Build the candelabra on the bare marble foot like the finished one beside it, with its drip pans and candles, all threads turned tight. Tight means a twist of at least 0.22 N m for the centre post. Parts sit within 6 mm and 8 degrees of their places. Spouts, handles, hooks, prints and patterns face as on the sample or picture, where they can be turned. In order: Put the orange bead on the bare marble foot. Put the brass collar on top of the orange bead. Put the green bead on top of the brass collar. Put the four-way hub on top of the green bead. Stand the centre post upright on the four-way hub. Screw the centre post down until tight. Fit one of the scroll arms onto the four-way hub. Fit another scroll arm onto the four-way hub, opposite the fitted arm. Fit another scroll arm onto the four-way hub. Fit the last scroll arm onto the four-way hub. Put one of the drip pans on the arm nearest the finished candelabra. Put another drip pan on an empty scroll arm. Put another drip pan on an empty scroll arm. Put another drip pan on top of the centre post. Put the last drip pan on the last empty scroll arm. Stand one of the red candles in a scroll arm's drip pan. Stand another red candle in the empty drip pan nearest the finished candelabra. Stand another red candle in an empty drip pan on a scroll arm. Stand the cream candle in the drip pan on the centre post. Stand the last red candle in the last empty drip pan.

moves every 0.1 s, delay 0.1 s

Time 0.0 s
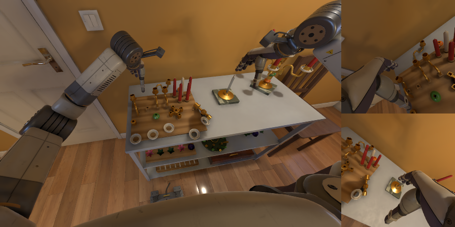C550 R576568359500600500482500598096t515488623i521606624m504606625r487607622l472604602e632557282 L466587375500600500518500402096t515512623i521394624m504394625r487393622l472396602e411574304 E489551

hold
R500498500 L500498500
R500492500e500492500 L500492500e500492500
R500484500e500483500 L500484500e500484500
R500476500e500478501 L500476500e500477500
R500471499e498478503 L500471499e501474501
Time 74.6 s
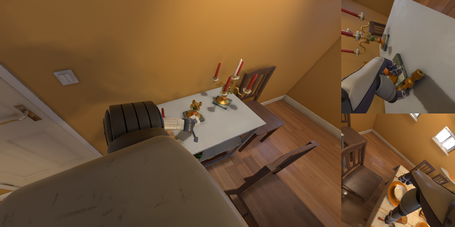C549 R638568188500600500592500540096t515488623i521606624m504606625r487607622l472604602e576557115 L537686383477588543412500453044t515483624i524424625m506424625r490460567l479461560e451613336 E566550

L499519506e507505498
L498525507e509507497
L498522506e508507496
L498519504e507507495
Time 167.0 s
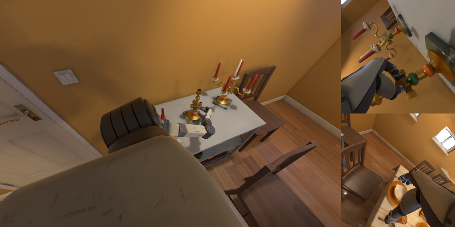C549 R638568188500600500592500539096t515488623i521606624m504606625r487607622l472604602e576557115 L554666405449509586414500449012t515472625i521446624m508445624r490460559l479461554e486622333 E566550

L502500500500500500500
Li499515493r500499498l500499499
L503500501500498500500
L504500502500494500500
L505500502500493500500i497514494r499499499l500499499
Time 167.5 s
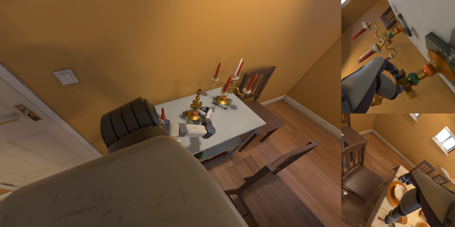C549 R638568188500600500592500539096t515488623i521606624m504606625r487607622l472604602e576557116 L554666406448509585414500448012t515473625i523446624m509445624r490458557l478460552e489622333 E566550

L504500501500495500500
hold
hold
L501500500500502500500t504467488i499511496m496514493l500499500
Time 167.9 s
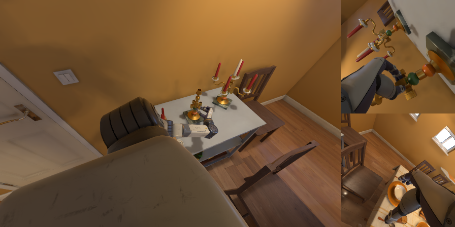C549 R638568188500600500592500539096t515488623i521606624m504606625r487607622l472604602e576557116 L554666406444509582417500444012t515473625i522446625m509445624r490458556l478459551e491622332 E566550

L500500499500504500500t501488497i500504499m498504498l500499500
L500500499500504500500t500501500i500499500m500499500l500501500
Lt500503500i500497500m501497500l500501500
L500500500500503500500t500504500i500495500m502495500
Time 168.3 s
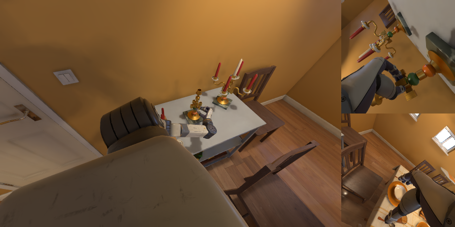C549 R638568188500600500592500540096t515488623i521606624m504606625r487607622l472604602e576557115 L554666406448509585415500448016t515475625i522445625m509444624r489458556l478459551e488622332 E566550

L498500499500505500500t500508499i500485500m502485500r500500503l501502502
L496500498500508500500i501486501m499486501r500501504l501501505
L496499498500508500500t500501500r501502507
L497500498500506500500t500496500m497497501r500500504l501500503
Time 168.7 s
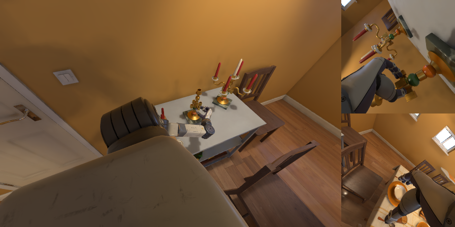C549 R638568188500600500592500539096t515488623i521606624m504606625r487607622l472604602e576557116 L554666405454509589411500454037t515483624i523431625m510430625r490458559l478461554e482621334 E566550

Lr500499503l501500502
Lm498500500r500500502
Lr500500502l500500502
hold
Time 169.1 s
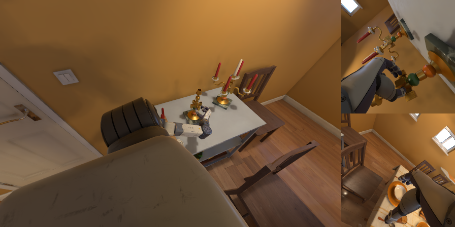C549 R638568187500600500592500539096t515488623i521606624m504606625r487607622l472604602e576557115 L553666405458509590409500458034t515478624i523430626m507429625r490459564l479461557e480621335 E566550

L501497493t500504500i500494500m500495500r500501501l500500502
L505493479498500500500r500501501
L497484473494502499500t500504500
L477472481488504498500r500500501
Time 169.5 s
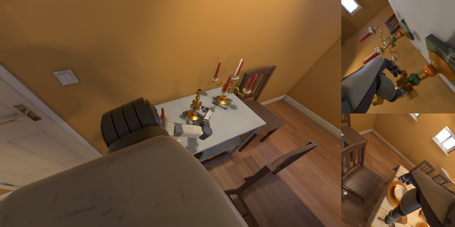C549 R638568187500600500592500539096t515488623i521606624m504606625r487607622l472604602e576557115 L555664400458511590409499458042t515481624i523424626m507424625r490459565l478461559e477622333 E566550

L458463492484505498500
L449461497482506497500e430456529
L448466498481506497500
L448474498481506497500
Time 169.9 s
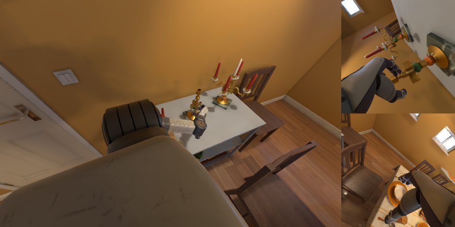C549 R638568188500600500592500540096t515488623i521606624m504606625r487607622l472604602e576557115 L539652396465532588406494465044t515483624i523424626m507424625r490459566l478461559e451607343 E566550

L452482497482505498500e451426529
L458489497484505498500e464426525
L465495498486504498500e472442512
L465498498486503498500e466463492
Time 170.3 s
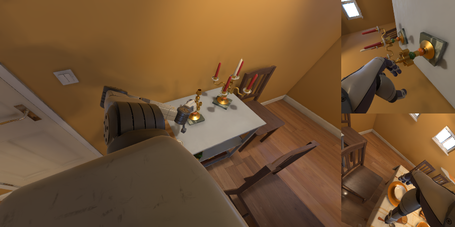C549 R638568188500600500592500539096t515488623i521606624m504606625r487607622l472604602e575557115 L522646395473552581404490475044t515483624i523424626m507424625r490459566l478461559e435580352 E566550

L461499498485504498500e457480472
L454498498484505498500e452485460
L453497499485505498500e456490455
L455497500485504498500e462502450
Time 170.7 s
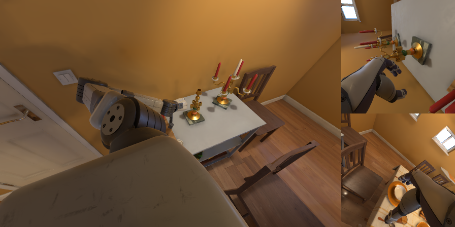C549 R638568187500600500592500539096t515488623i521606624m504606625r487607622l472604602e576557115 L506646393480569570402488483044t515483624i523424626m507424625r490459566l478461559e417573339 E566550

L459497500485504498500e471512449
L461498500486504498500e479516453
L461499499486505497500e485512461
L459500499485505497500e489508469
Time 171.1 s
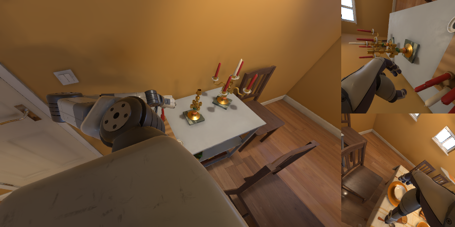C549 R638568188500600500592500539096t515488623i521606624m504606625r487607622l472604602e576557115 L490646393485582556401488491044t515483624i523424626m507424625r490459566l478461559e408577321 E566550

L455499499483505498500e493507475
L450499499481506497500e498514478
L448499498480507497500e503523482
L448502498480507496500e509528490
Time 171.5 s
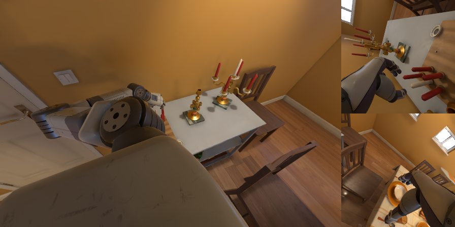C549 R638568188500600500592500539096t515488623i521606624m504606625r487607622l472604602e576557115 L472646392492593536400491500044t515483624i523424626m507424625r490459566l478461559e406583311 E566550

L450508499480507497500e515530501
L454519500481506497500e521530511
L461534500481506498500e523525521
L472544500484505498500e520515526
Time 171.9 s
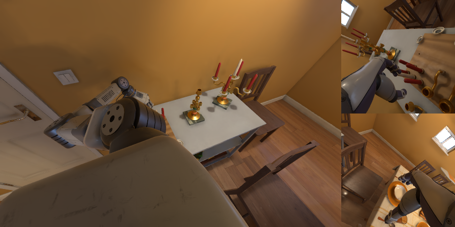C549 R638568188500600500592500540096t515488623i521606624m504606625r487607622l472604602e576557115 L451653390500600509401499511044t515483624i523424626m507424625r490459566l478461559e414594314 E566550

L485546500489504500500
L493537500494502501500
L499520500497501501500
hold
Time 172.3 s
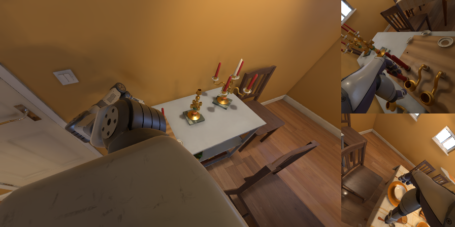C549 R638568187500600500592500539096t515488623i521606624m504606625r487607622l472604602e576557115 L447666390501600498401501514044t515483624i523424626m507424625r490459566l478461559e419597321 E566550

hold
hold
L499511500
L499521500
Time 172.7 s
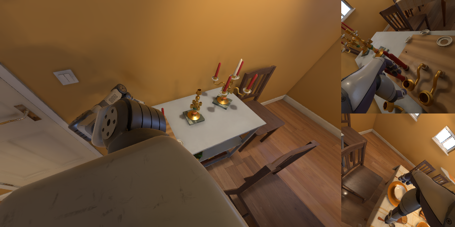C549 R638568188500600500592500539096t515488623i521606624m504606625r487607622l472604602e576557116 L447667390500600498401501515044t515483624i523424626m507424625r490459566l478461559e420598322 E566550

L500526499
L500524500501501500500
L500520499
L500515500
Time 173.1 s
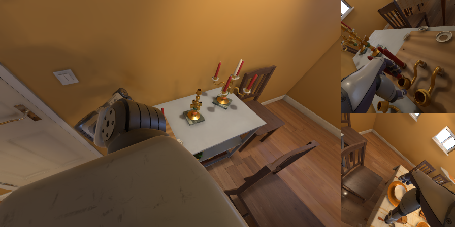C549 R638568187500600500592500539096t515488623i521606624m504606625r487607622l472604602e576557115 L447677390500600498401501515044t515483624i523424626m507424625r490459566l478461559e424601323 E566550

L500509500
hold
hold
hold
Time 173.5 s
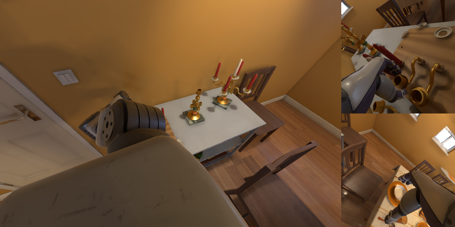C549 R638568187500600500592500539096t515488623i521606624m504606625r487607622l472604602e576557115 L447680390500600498401501515044t515483624i523424626m507424625r490459566l478461559e425602324 E566550

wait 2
Lt500494500i500506500m500505500
hold
Li500506500m500505500
Lt500496500i500506500m500505500
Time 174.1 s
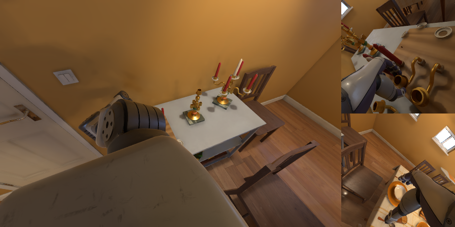C549 R638568187500600500592500539096t515488623i521606624m504606625r487607622l472604602e576557115 L447680390500600498401501515033t515477624i523429626m507429625r490459566l478461559e425602324 E566550

Lt500496500i500506500m500505500
Lt500496500i500507500m500505500
Lt500496500i500507500m500505500
Lt500500499i500501499m500505500
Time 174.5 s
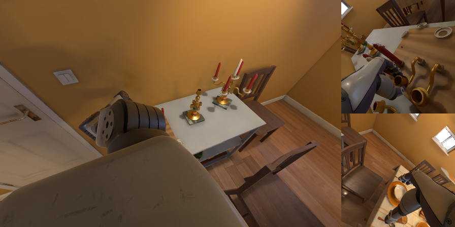C549 R638568188500600500592500539096t515488623i521606624m504606625r487607622l472604602e576557115 L447680390500600498401501515025t515475625i524435627m507435626r490459566l478461559e425602324 E566550

Lt501492498i500506498m499503499
Lt502476492i498513495m499509495r500500498l501500498
L500500500t504464486i497519493m499515492r500500497
Li497519493l501500497
L500495500m499515493r500500497
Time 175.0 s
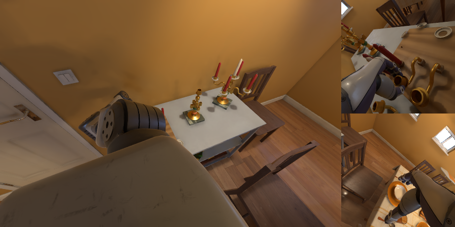C549 R638568187500600500592500539096t515488623i521606624m504606625r487607622l472604602e576557115 L447680390500600498401501516021t515472624i524436625m506436625r490460563l479461557e425602324 E566550

L500488500t504466486i497520493m499516493r500500497l501500498
L500481501t504465485l500500498
L500477502t505463483i496522492m500518492r500500497l500500498
L500476502i496522491m500519491l500500498
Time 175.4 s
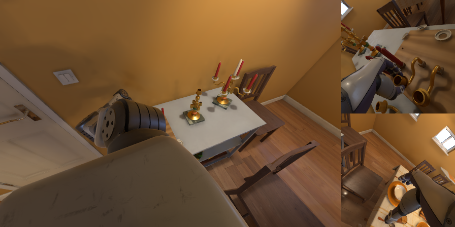C549 R638568188500600500592500539096t515488623i521606624m504606625r487607622l472604602e576557115 L447674390500600498401500516020t514471624i525437626m505435625r490460560l479460555e422600322 E566550

L500474502r500499497l500499498
L500479500l500499498
L500488500
L500496499r500499498l500499498
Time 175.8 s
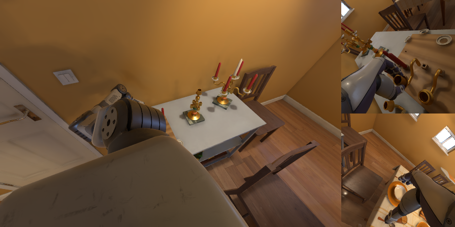C549 R638568187500600500592500539096t515488623i521606624m504606625r487607622l472604602e576557115 L447666390500600499401500516019t515471623i525437626m505436625r490459558l478459552e419598321 E566550

hold
hold
L506485502499496500500r499499499l500499500
L513470503499492499500
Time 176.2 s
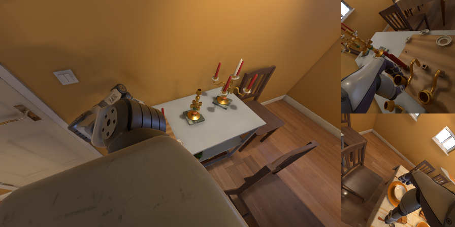C549 R638568187500600500592500539096t515488623i521606624m504606625r487607622l472604602e576557115 L447665390500600498401500514019t515471623i525437626m505436625r490458556l478458551e419597320 E566550

L520455504499489499500e488488491
L522451503499487499500e489490491
L527449505499485499500e496500492
L529453506499483498500e501506493
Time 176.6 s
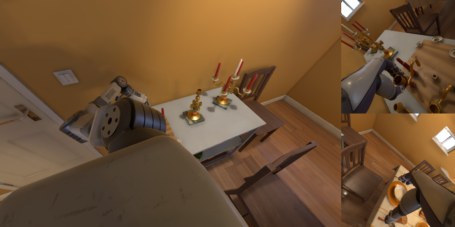C549 R638568188500600500592500539096t515488623i521606624m504606625r487607622l472604602e576557115 L456647392501600497400501497019t515471623i525437626m505436625r490457556l478458551e415595317 E566550

L532461507499481498500e502505496
L533469507499480498500
L534478507499480499500
L534484506499480499500
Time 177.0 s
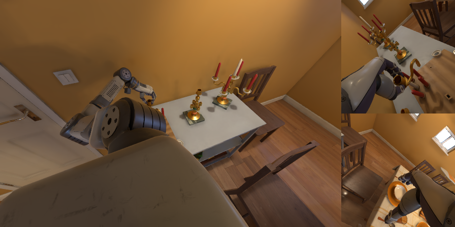C549 R638568187500600500592500539096t515488623i521606624m504606625r487607622l472604602e576557115 L469634394504600497404503471019t515471623i525437626m505436625r490457556l478458551e416596316 E566550

L535490506499480498500t505464484i495523491
L534494507499480498500
L534497507499480498500
L534498507499480498500
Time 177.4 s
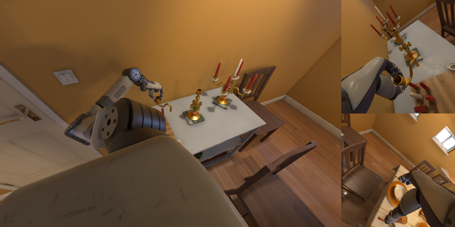C549 R638568187500600500592500539096t515488623i521606624m504606625r487607622l472604602e576557115 L482631397506600497416504447020t516471624i523436626m504436625r490457556l478458551e418598318 E566550

L534499506499480498500
L534500506499479498500
L534499506499480498500
L534499506499480498500t502464484i497524490
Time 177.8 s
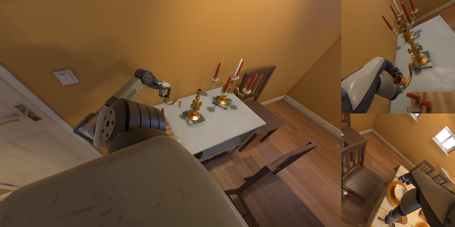C549 R638568187500600500592500539096t515488623i521606624m504606625r487607622l472604602e576557115 L496631399509600498433505426020t516471624i523436626m504436625r490457556l478458551e423602321 E566550

L535499507499480499500
L535500507499479499500
L535500506499480498500
L533502506499481498500
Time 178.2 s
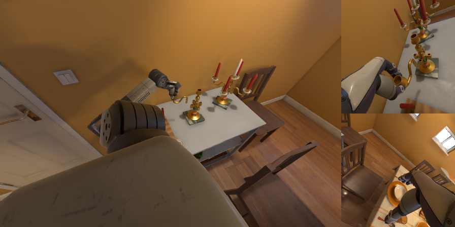C549 R638568187500600500592500539096t515488623i521606624m504606625r487607622l472604602e576557115 L509631402511599499456504410020t516471624i521436626m504436625r490457556l478458551e433607328 E566550

L526509505499484499500
L518516503499489499500t501464484i500523490
L509514501
L503506500500498500500
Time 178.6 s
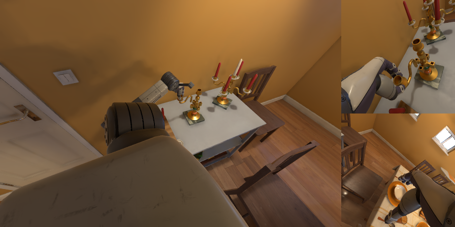C549 R638568187500600500592500540096t515488623i521606624m504606625r487607622l472604602e575557115 L517636403512599500471503404019t514471624i525438625m504436625r490457556l478458551e440611331 E566550

hold
L499499499501500500500
hold
hold
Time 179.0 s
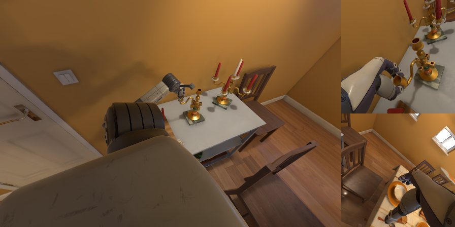C549 R638568187500600500592500539096t515488623i521606624m504606625r487607622l472604602e576557115 L517636403512599500471504404019t512471623i526439625m505435625r490457556l478458551e441611330 E566550

hold
L501505501499498499500
L502510501499496498500
L502510501
Lt506464484i494521491m501520490
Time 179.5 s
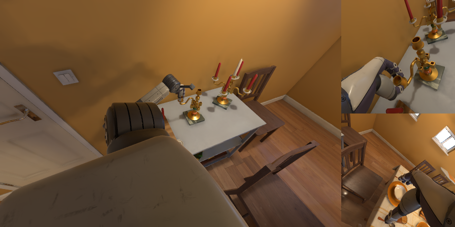C549 R638568187500600500592500539096t515488623i521606624m504606625r487607622l472604602e576557115 L518639404513599500474503403019t512471623i526439625m505435625r490457556l478458551e442613329 E566550

L500500500500500499500
hold
Lt507462483i499520492m499518491
L500499500500502500500i501518493m498517492
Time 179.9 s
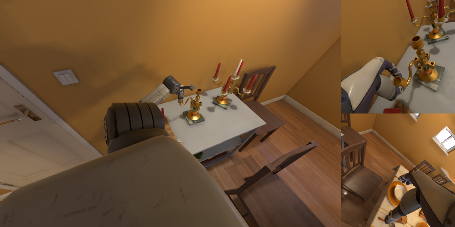C549 R638568187500600500592500539096t515488623i521606624m504606625r487607622l472604602e576557115 L518640404514599500474503403021t512473624i519439625m508436625r490457556l478458551e442613329 E566550

L501499500499506499500
L501499500499506498500
Li499519492m498518492
L500499499500501499500
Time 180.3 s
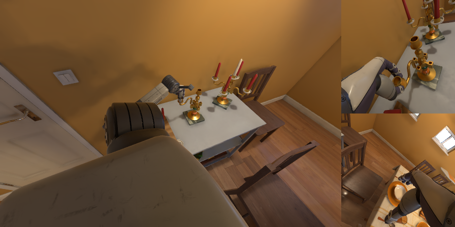C549 R638568187500600500592500540096t515488623i521606624m504606625r487607622l472604602e576557115 L518640404515599498469503405020t513472624i522439625m508435625r490457556l478458551e441612330 E566550

hold
Lt507463483m497520490
hold
hold
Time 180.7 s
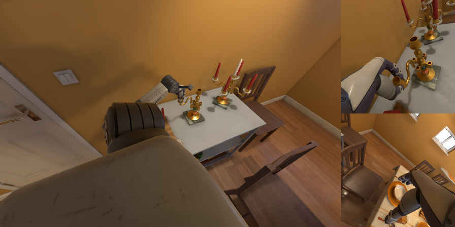C549 R638568187500600500592500539096t515488623i521606624m504606625r487607622l472604602e576557115 L518639404516599498468503405017t513471623i524443624m507434625r490457556l478458551e441612329 E566550

L501499500501506499500t507464484i497514494m499522490
L502499500502511499500
L501500500503513500500
L501500499503512500500m502524487
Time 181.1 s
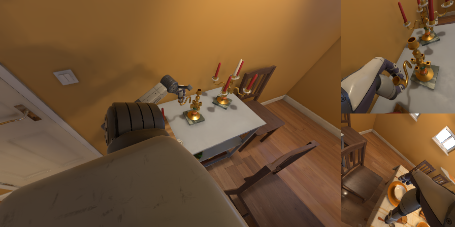C549 R638568187500600500592500539096t515488623i521606624m504606625r487607622l472604602e576557115 L519640404516599498458505409014t517468623i524444624m503433626r490457556l478458551e439610330 E566550

L501500500502508499500t502467484i496513494m502525487
Lm499524487
Lt503477488i497514495m497507499r500499500
Lt499508505i502496503m500494507r501502510l501503509
